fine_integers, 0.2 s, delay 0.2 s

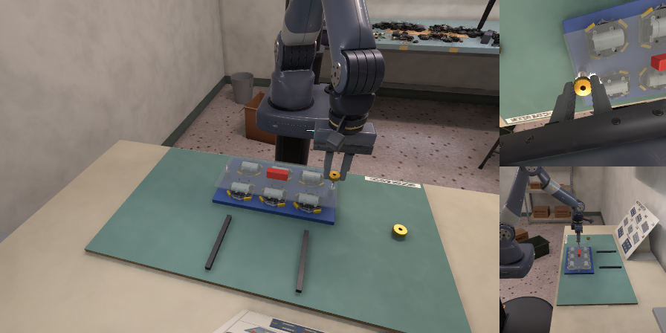R 460 158 86, 0 1 -100, 7 -100 -1, 23. Base. Camera 938 106 476, -74 -22 -63, -27 96 -3
46049,15793,8622,-31322,-1062,-12,2337,0,0,0

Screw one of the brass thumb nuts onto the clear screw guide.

46341,15814,8719,-31334,-1070,-8,0,0,0,0
